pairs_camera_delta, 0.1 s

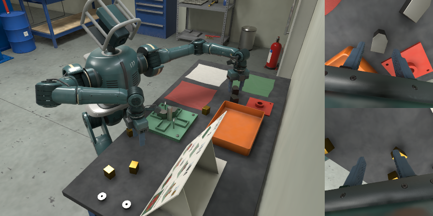R -99 127 1020, 0 81 58, 49 50 -71, 56. L 417 -108 1396, 0 81 59, 98 -13 18, 56. Base. Camera 819, -1 -81 -58

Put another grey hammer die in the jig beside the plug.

R: position x=-4 y=+13 z=-12 rotation rx=-0.3 ry=+7.5 rz=+5.0 | L: position x=+0 y=+0 z=+0 | base forward=+0 left=+0 turn_left=+0.0
